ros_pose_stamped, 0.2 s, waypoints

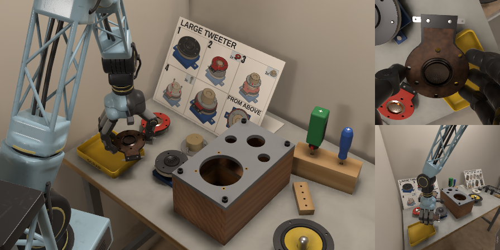R 541 11 102, 0 0 -100, -52 85 0, 89, tips 0 -58 176, 30 47 178, 0 55 178, -30 45 178. Camera -487 -548 1125, 72 26 -65, 33 -94 -2
pose: {position: {x: 0.5410, y: 0.0108, z: 0.1025}, orientation: {x: 0.272, y: -0.962, z: -0.002, w: 0.000}}
gripper: {position: 0.0888}
thumb: {thumb_x: 0.0000, thumb_y: -0.0575, thumb_z: 0.1755}
index: {index_x: 0.0303, index_y: 0.0467, index_z: 0.1780}
middle: {middle_x: 0.0000, middle_y: 0.0546, middle_z: 0.1781}
ring: {ring_x: -0.0303, ring_y: 0.0451, ring_z: 0.1777}

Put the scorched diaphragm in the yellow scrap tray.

pose: {position: {x: 0.5417, y: 0.0499, z: 0.0903}, orientation: {x: 0.399, y: -0.917, z: -0.007, w: -0.002}}
gripper: {position: 0.0735}
thumb: {thumb_x: 0.0000, thumb_y: -0.0452, thumb_z: 0.1748}
index: {index_x: 0.0303, index_y: 0.0396, index_z: 0.1775}
middle: {middle_x: 0.0000, middle_y: 0.0449, middle_z: 0.1775}
ring: {ring_x: -0.0303, ring_y: 0.0402, ring_z: 0.1772}
